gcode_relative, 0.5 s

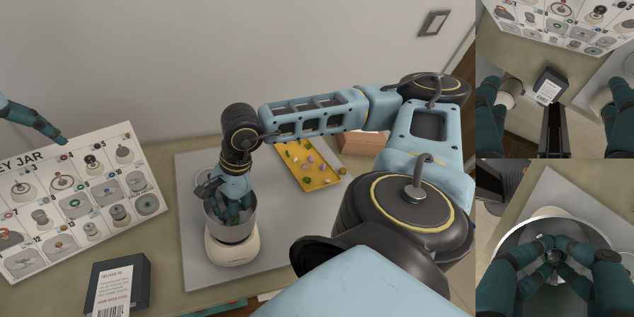R 323 -245 195, 3 19 -98, 100 0 3, 0, tips 19 -6 130, 19 7 130, -19 9 131, -19 -9 131. L 578 1 380, 0 0 -100, 0 -100 0, 112, tips 19 66 131, 19 -66 131, -19 -66 131, -19 66 131. Base. Head -46 46. Camera 110 -60 659, 47 -50 -72, -72 -69 0

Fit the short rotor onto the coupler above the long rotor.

T1 G91 G1 X-1.0 Y-0.4 Z-9.2
T1 M100 (thumb) 0.0 -3.2 0.8
T1 M100 (index) 0.0 2.2 0.8
T1 M100 (middle) 0.0 2.9 0.4
T1 M100 (ring) 0.0 -2.1 0.5
